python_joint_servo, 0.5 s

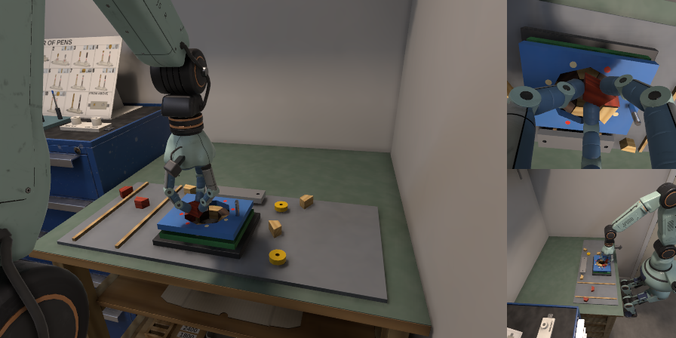R joints -3 3 121 0 45 -66, 362 20 101, 1 1 -100, 36 93 1, 19, tips 0 -16 145, 17 9 147, -15 8 146. Torso joints 190. Base. Camera -138 -256 417, 87 27 -41, 28 -96 -4
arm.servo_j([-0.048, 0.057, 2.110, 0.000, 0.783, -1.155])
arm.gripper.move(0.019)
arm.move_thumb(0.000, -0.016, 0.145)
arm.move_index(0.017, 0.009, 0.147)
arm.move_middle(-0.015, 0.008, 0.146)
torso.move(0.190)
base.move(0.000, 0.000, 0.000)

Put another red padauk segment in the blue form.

arm.servo_j([-0.030, 0.083, 2.091, 0.040, 0.804, -1.201])
arm.gripper.move(0.004)
arm.move_thumb(0.000, -0.015, 0.145)
arm.move_index(0.010, 0.008, 0.144)
arm.move_middle(-0.008, 0.008, 0.143)
